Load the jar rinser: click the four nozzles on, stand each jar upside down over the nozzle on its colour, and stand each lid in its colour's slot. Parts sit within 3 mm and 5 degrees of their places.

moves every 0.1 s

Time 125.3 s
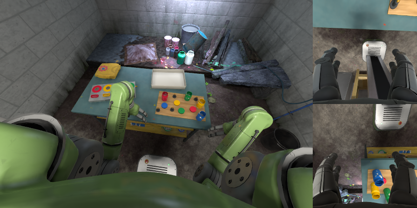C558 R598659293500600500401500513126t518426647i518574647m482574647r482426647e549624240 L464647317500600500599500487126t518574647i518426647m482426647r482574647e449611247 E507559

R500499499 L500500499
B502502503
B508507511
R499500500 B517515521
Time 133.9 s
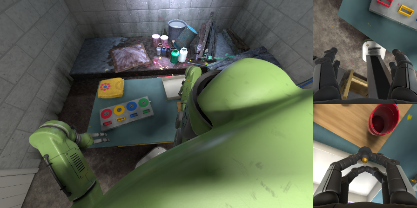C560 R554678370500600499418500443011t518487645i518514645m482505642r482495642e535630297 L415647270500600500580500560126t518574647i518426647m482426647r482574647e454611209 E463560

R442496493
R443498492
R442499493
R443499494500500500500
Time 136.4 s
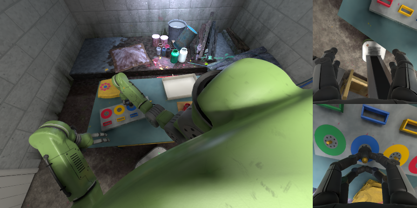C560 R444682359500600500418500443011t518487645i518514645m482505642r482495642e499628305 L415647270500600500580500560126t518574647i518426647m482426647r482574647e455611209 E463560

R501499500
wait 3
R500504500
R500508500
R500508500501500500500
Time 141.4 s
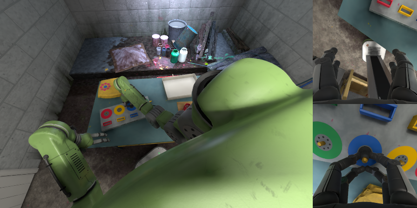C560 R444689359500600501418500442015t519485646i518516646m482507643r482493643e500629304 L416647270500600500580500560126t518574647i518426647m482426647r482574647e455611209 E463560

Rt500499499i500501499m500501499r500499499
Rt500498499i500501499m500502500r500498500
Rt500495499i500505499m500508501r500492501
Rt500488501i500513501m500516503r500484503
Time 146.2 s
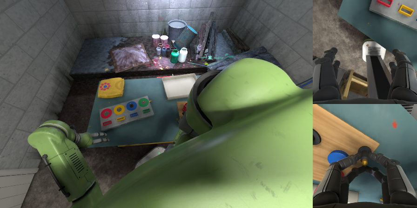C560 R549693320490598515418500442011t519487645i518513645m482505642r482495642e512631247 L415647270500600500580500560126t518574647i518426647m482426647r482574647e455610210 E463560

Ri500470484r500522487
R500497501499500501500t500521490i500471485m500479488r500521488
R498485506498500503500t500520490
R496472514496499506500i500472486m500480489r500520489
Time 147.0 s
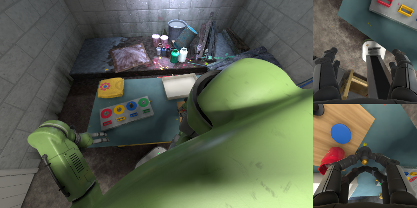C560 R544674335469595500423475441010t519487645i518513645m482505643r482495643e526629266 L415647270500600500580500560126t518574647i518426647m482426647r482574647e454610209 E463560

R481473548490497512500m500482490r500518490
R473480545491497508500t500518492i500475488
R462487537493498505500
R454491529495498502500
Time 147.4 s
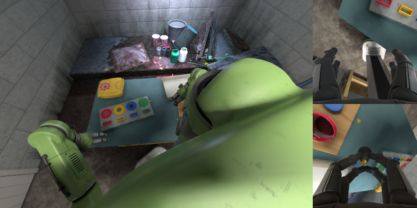C560 R533666351460591488429460442011t519487645i518513645m482505643r482495643e534621286 L415647270500600500580500560126t518574647i518426647m482426647r482574647e454610209 E463560

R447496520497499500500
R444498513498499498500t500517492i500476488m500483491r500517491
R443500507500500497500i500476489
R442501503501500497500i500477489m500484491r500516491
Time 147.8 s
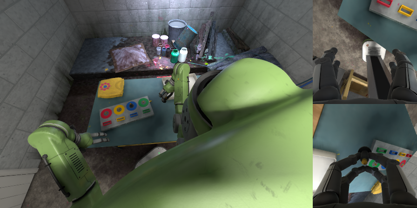C560 R509665358463592484428461442011t519487645i518513645m482505643r482495643e531624293 L415647270500600500580500560126t518574647i518426647m482426647r482574647e455610209 E463560

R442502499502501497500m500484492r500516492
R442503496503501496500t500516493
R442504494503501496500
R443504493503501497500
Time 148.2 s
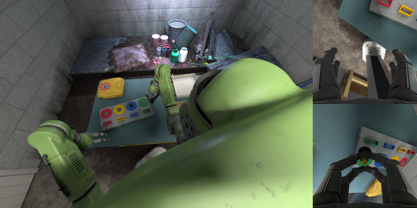C560 R488667357468594486426466442011t519487646i518513645m482505643r482495643e525631295 L415647270500600500580500560126t518574647i518426647m482426647r482574647e455610209 E463560

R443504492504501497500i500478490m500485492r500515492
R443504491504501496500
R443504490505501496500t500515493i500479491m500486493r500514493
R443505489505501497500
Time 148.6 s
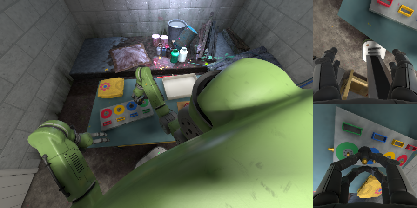C560 R461669354475597492423475441011t519487646i518514645m482505643r482495643e517634297 L415647270500600500580500560126t518574647i518426647m482426647r482574647e455610209 E463560

R443506488505501497500
R444507488505502497500i500480491
R444508489505502497500
R444509489505502497500
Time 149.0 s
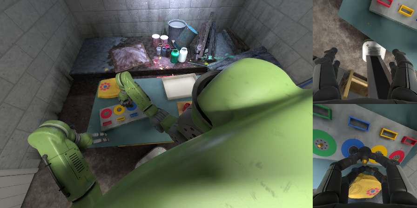C560 R441671351480598498421483441011t519487646i518514645m482505643r482495643e505632299 L415647270500600500580500560126t518574647i518426647m482426647r482574647e455610209 E463560

R444509488506501497500
R444510488506501497500
R444511488506502498500
R445511488506502498500
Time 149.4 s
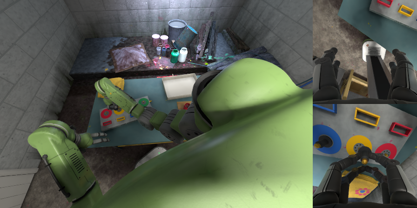C560 R415676346486599506419493441011t519487646i518514645m482505643r482495643e490627301 L415647270500600500580500560126t518574647i518426647m482426647r482574647e455610209 E463560

R447510488506502498500
R451509488505501498500
R462509490504501499500
R475509493504501500500
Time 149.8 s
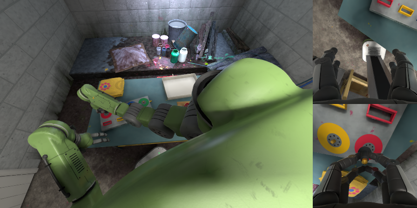C560 R397680342491599513418500442011t519487646i518514645m482505643r482495643e474616301 L416647270500600500580500560126t518574647i518426647m482426647r482574647e456610209 E463560

R488506496
hold
Re498485502
Re498485502
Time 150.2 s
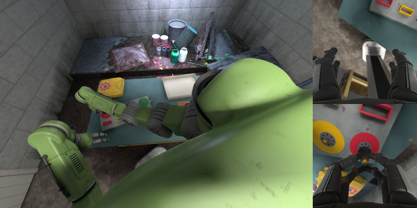C560 R395681341490598514418500443011t519487646i518514645m482505643r482495643e472614300 L416647270500600500580500560126t518574647i518426647m482426647r482574647e455610209 E463560

hold
hold
R501502500
R501505500501500500500
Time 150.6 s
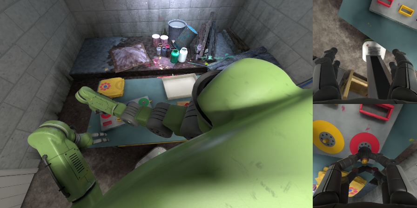C560 R395682341490598514418500443011t519487646i518514645m482505643r482495643e472614300 L416647270500600500580500560126t518574647i518426647m482426647r482574647e455610209 E463560

R502506500
R502506499
R502507499
R501506499
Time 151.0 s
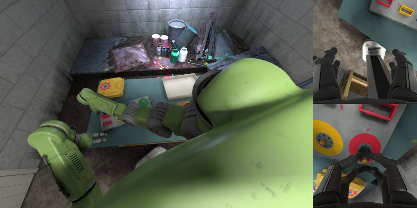C560 R395685341490598515418501443011t519487646i518514645m482505643r482495643e472614300 L416647270500600500580500560126t518574647i518426647m482426647r482574647e455610209 E463560

R501507499
R502509499
R502509499
hold
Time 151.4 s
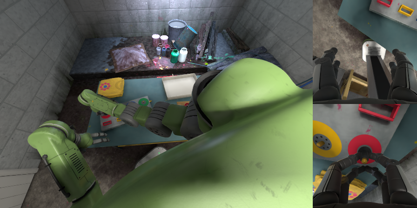C560 R395686342490598515418500443011t519487646i518513645m482505643r482495643e471614301 L415647270500600500580500560126t518574647i518426647m482426647r482574647e455610209 E463560

hold
R502508499
R503511499
R504514499
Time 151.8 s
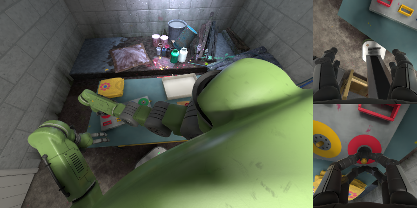C560 R394687342490598515418500442011t519486645i518513645m482505643r482495643e470614301 L415647270500600500580500560126t518574647i518426647m482426647r482574647e454610210 E463560

R504517498500500499500t500517493i500479491m500485492r500515492
R504515498t500516493i500477489m500484491r500516491
Rt500517493i500476489m500483491r500517491
hold
Rt500517492i500476488
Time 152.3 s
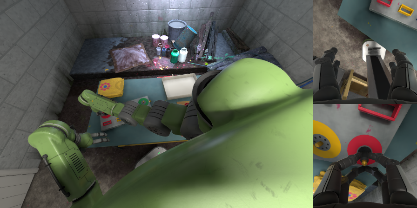C560 R394688342491598515418501442011t519486645i518513645m482505643r482495643e469612302 L415647270500600500580500560126t518574647i518426647m482426647r482574647e454610210 E463560

R504513498
R503505499
R502497499t500518492i500475488m500482490r500518490
R502495499t500519492i500474487m500481489r500519489
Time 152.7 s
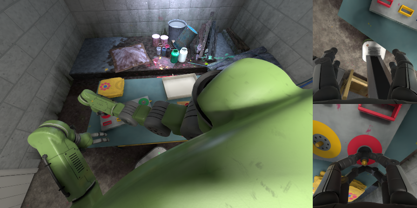C560 R395687341492599514418501442011t519486645i518513645m482505643r482495643e470613301 L416647270500600500580500560126t518574647i518426647m482426647r482574647e455610209 E463560

R502495499
R502495499m500482490r500518490
Rt500517492i500475488m500483491r500517491
Rt500512495i500481492m500488494r500512494
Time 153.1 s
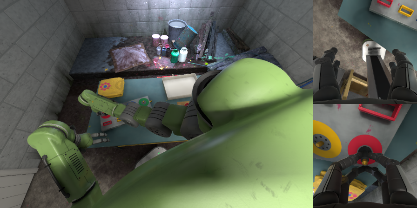C560 R396687341491598515418501442011t519487646i518514646m482505643r482495643e471614300 L416647270500600500580500560126t518574647i518426647m482426647r482574647e456610208 E463560

R501496499t500504498i500493497m500496498r500504498
R501497499t500499500i500500499m500501500r500499500
Ri500501500m500501500r500499500
Rt500499500i500501500m500501500r500499500
Rt500499500i500502500m500502500r500498500
Rt500495500i500506500m500508501r500492501
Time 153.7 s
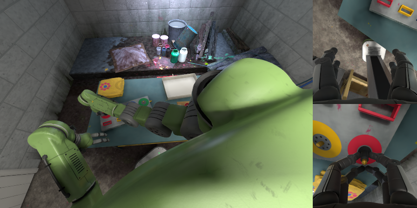C560 R395687341491598515418501442017t519483647i518516646m482508644r482492644e471614300 L416647270500600500580500560126t518574647i518426647m482426647r482574647e455610209 E463560

Rt500488499i500512500m500516502r500484502
Rt500486499i500513500m500519502r500481502
R502500500t500491500m500515502r500485502
Rr500491501
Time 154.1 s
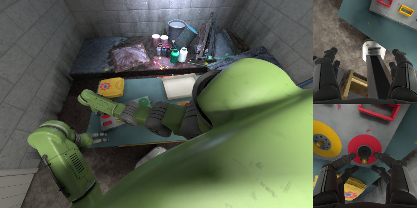C560 R395687341491598515418501442043t519470646i518529646m482526646r482474646e471614300 L416647270500600500580500560126t518574647i518426647m482426647r482574647e455610209 E463560

Rm500504501
Rm500502500
hold
Rr500499500
R502490500
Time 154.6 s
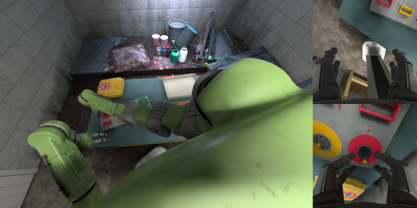C560 R395687341491598515418501442046t519469646i518531646m482530646r482470646e471614300 L416647270500600500580500560126t518574647i518426647m482426647r482574647e455610209 E463560

R502473500
R511463497499496500500
R529463492497489500500
R546470492496483500500
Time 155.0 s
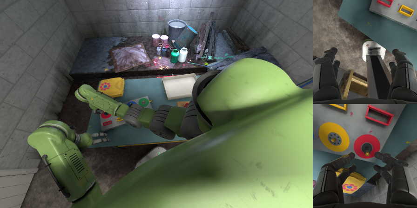C560 R398676341490598514421500439046t519469646i518531646m482530646r482469646e477619299 L416647270500600500580500560126t518574647i518426647m482426647r482574647e456610209 E463560

R555476497496481500500
R557483503496481500500
R558488508496482500500
R558491511497482500500
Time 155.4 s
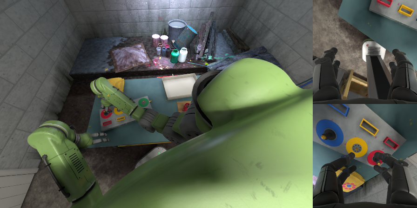C560 R422667341485599505441495419046t519469646i518531646m482530646r482469646e493627298 L415647270500600500580500560126t518574647i518426647m482426647r482574647e455610209 E463560

R557493513497482500500
R557494514498483499500
R558495514498483499500
R558496514498483500500
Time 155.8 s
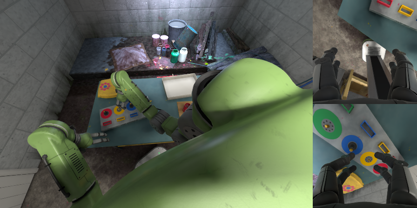C560 R445664346484599498463493407046t519469646i518531646m482530646r482469646e507630297 L415647270500600500580500560126t518574647i518426647m482426647r482574647e455610209 E463560

R558498514498484500500
R558498514498484500500
R557499514499484500500
R557499513499484501500
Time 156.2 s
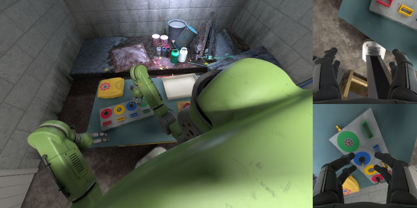C560 R468663352484598493485490402046t519469646i518531646m482530646r482469646e517628295 L415647270500600500580500560126t518574647i518426647m482426647r482574647e455610209 E463560

R558499512499484501500
R559499511499484501500
R559499509500484500500
R558500507500483500500
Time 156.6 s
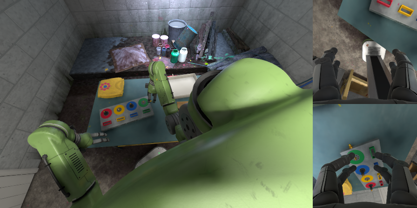C560 R491662356483598488508489401046t519469646i518531646m482530646r482469646e524622293 L415647270500600500580500560126t518574647i518426647m482426647r482574647e455610209 E463560

R558500506501483501500
R559500504501484501500
R559500502501484501500
R558500500502484500500
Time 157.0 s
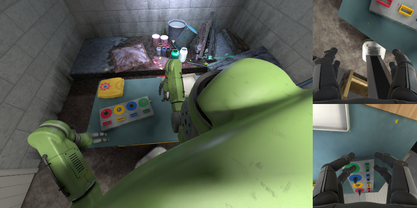C560 R515662358484598485531491405046t519469646i518531646m482530646r482469646e529616292 L415647270500600500580500560126t518574647i518426647m482426647r482574647e455610209 E463560

R558501498502484500500
R558502494502484500500
R558502489503483500500
R556502483504482500500e508499489
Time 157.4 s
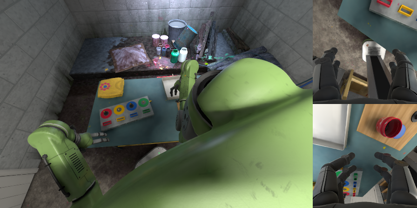C560 R536663357485598485549494413046t519469646i518531646m482530646r482469646e533612291 L415647270500600500580500560126t518574647i518426647m482426647r482574647e454610209 E463560

R553502477505482499500e505505484
R550504470505483498500e501506478
R545506464506483497500e496509473
R540510459506483496500e492511470
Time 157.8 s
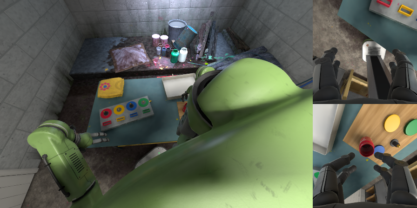C560 R559664346490599490571500429046t519469646i518531646m482530646r482469646e534614282 L415646270500600500580500560126t518574647i518426647m482426647r482574647e454610209 E463560

R536515456506483496500
R533521456505483496500
R530526457504484496500
R524528462504486496500
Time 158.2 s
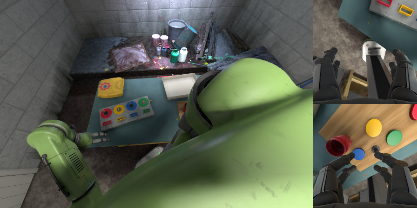C560 R573672329496600497586502448046t519469646i518531646m482530646r482469646e528618271 L415646270500600500580500560126t518574647i518426647m482426647r482574647e454610210 E463560

R519526469503489496500
R512519480502493497500
R505510490
hold
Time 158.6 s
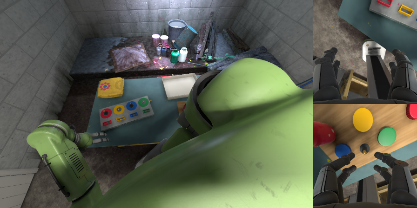C560 R579680320499600500591500458046t519469646i518531646m482530646r482469646e523620267 L415646270500600500580500560126t518574647i518426647m482426647r482574647e454610210 E463560

hold
hold
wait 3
R499500500
hold
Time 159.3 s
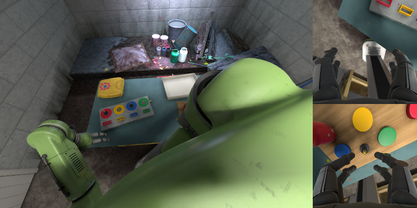C560 R578680320500600500591500458046t519469646i518531646m482530646r482469646e523620267 L415646270500600500580500560126t518574647i518426647m482426647r482574647e454610210 E463560

hold
hold
R500514498t500505500i500495500m500495500r500505500
R499527498t500511500i500490500m500489500r500511500
R499531498t500512500i500489500m500488500r500512500
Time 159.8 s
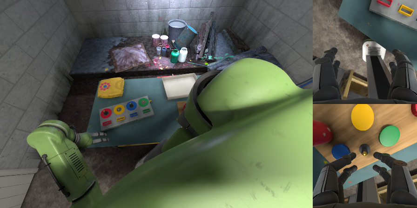C560 R578686319500600499591500458036t519475646i518526646m482526646r482474646e523622267 L415646270500600500580500560126t518574647i518426647m482426647r482574647e454610210 E463560

R500524499t500512500i500489500m500488500r500512500
R500516499t500505500i500489500m500490500r500510500
R500507499t500505500i500496500m500495500r500505500
Rt500502500i500501500m500499500r500501500
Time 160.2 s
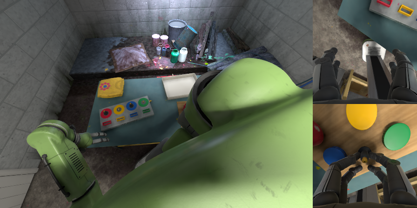C560 R578693319500600500591500458015t519485647i518515646m482514647r482486647e523625267 L415646270500600500580500560126t518574647i518426647m482426647r482574647e454610210 E463560

Rt500509496i500489495m500489495r500511495
Rt500516493i500476489m500478489r500522489
Rt500518491i500472486m500475486r500524486
R500497501t500516492i500475488m500483491r500517491
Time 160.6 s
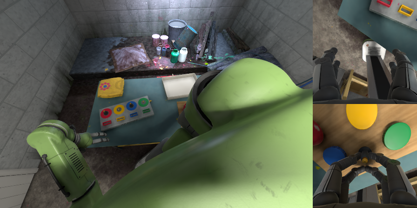C560 R578693319500600500591500458011t519487646i518514645m482505643r482495643e523625267 L415646270500600500580500560126t518574647i518426647m482426647r482574647e454610210 E463560

R498485506t500517492i500476489m500484492r500516492
R496472512499500501500t500516493i500477490r500515493
R492461521497500502500m500485493
R488456529496501502500t500515493i500478490m500486493r500514493
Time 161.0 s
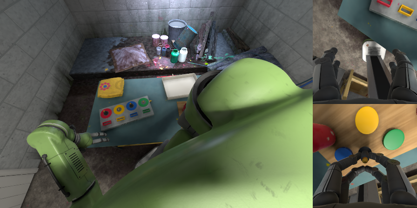C560 R576683324499600498591500458011t519487646i518514646m482505643r482494643e525622269 L415646270500600500580500560126t518574647i518426647m482426647r482574647e454610210 E463560

R483456535496501503500
R478460537495501503500t500514494i500480491m500487494r500513494
R473468539495500503500m500488494r500512494
R467477540495500503500t500513494i500481492
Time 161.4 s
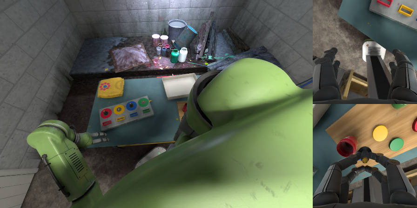C560 R568667339496600491590500457011t519487646i518514646m482505643r482494643e532615278 L415646270500600500580500560126t518574647i518426647m482426647r482574647e454610210 E463560

R460486538496500503500m500489495r500511495
R455492535497500502500t500513495i500482493
R450497528497500501500
R446499520
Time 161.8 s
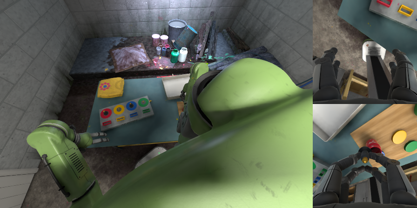C560 R549663353494599485590499457011t519487646i518515646m482505643r482494643e534612289 L415646270500600500580500560126t518574647i518426647m482426647r482574647e454610209 E463560

R444500512499500500500t500512495i500483493m500490496r500510496
R443499507t500511495i500484493m500492496r500508496
R442500502t499510496i500485494
R442500499501500500500t499509496m500493497r500507497
